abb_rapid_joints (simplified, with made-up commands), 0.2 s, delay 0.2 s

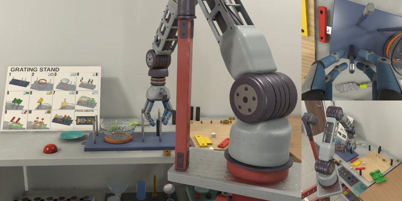R joints -53 32 113 0 35 -78, 577 409 911, 0 0 -100, -65 76 0, 32, tips 18 -24 146, 18 24 146, -18 19 145, -18 -19 145. Torso joints 428. Base. Camera -582 -46 1281, 90 38 -22, 39 -92 0
MoveAbsJ [-53.4,32.0,112.6,0.3,35.4,-77.6], v10, fine, tool0;
g_MoveTo 32.2;
Set_thumb [18.5,-24.3,145.9];
Set_index [18.4,23.8,146.3];
Set_middle [-18.4,18.9,145.1];
Set_ring [-18.4,-18.8,145.4];
Set_torso [427.6];
Set_base [0.0,0.0,0.0];

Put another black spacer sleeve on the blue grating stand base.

MoveAbsJ [-52.9,27.7,110.6,0.2,41.6,-78.0], v200, fine, tool0;
g_MoveTo 33.7;
Set_thumb [18.5,-24.7,147.1];
Set_index [18.4,24.8,146.3];
Set_middle [-18.4,24.9,146.1];
Set_ring [-18.4,-24.8,146.4];
